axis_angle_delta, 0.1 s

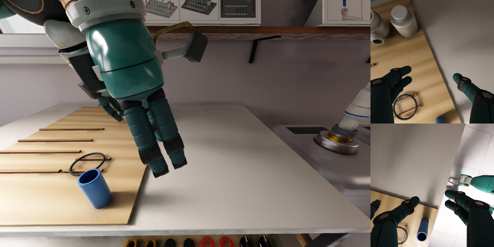R 346 33 145, 7 -20 -98, -94 -34 0, 49, tips 0 -34 145, 12 33 147, -12 33 147. L 491 136 119, 38 -16 -91, -41 -91 -1, 82, tips 0 50 146, 12 -49 147, -12 -49 147. Base. Head 0 30. Camera 199 0 269, 87 0 -50, 0 -100 0

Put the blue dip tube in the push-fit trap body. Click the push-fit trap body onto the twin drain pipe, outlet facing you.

right position: -0.1 0.0 0.0; gripper: 5.0; thumb: 0.0 0.0 0.0; index: 0.0 0.0 0.0; middle: 0.0 0.0 0.0
left position: -0.1 0.0 0.1; rotation: 0.43 -0.90 -0.05 0.1; gripper: 8.3; thumb: 0.0 0.0 0.0; index: 0.0 0.0 0.0; middle: 0.0 0.0 0.0
base: 0.0 2.2 0.0
